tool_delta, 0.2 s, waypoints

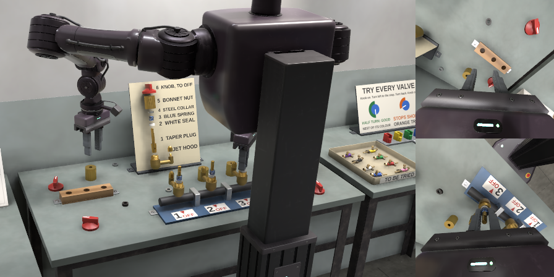R 160 781 1616, 0 100 0, -34 0 -94, 16. L -305 742 1588, 0 100 0, -51 0 -86, 37. Base. Camera 896, 2 40 92, 100 -6 0

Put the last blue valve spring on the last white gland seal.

R500500500500500500516 L500500500500500500500 B500500500
